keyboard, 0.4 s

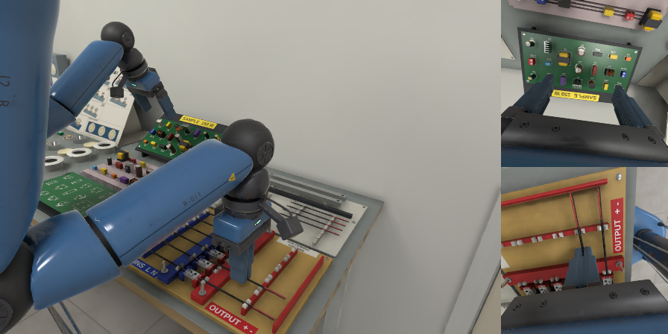R 3 376 428, 0 100 0, -54 0 -84, 2. L -255 237 929, 27 87 42, -82 -3 57, 94. Base. Camera 1223, 2 40 92, 100 -5 0

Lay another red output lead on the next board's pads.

R> f10 x2
